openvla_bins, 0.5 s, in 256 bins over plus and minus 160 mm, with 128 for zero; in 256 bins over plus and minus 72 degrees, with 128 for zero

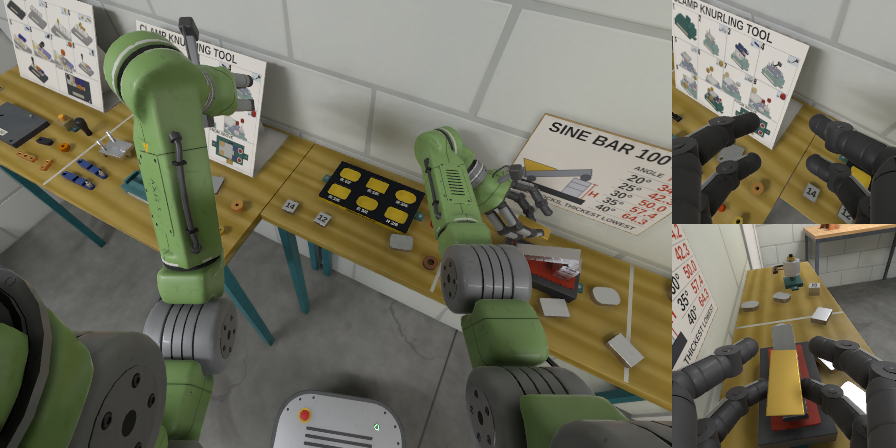R 407 -1 680, 80 60 4, -54 75 -37, 38, tips 19 -27 147, 18 27 147, -18 18 145, -18 -18 145. L -198 -225 584, -5 -31 95, 100 -6 3, 37, tips 18 26 147, 18 -27 146, -18 -26 147, -18 27 147. Base. Camera 722, 0 -54 -84

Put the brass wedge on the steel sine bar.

136 144 140 119 126 122 76 128 128 128 128 128 128 128 128 128 128 128 128 128 128 128 128 128 128 75 128 128 128 128 128 128 128 128 128 128 128 128 128 128 128
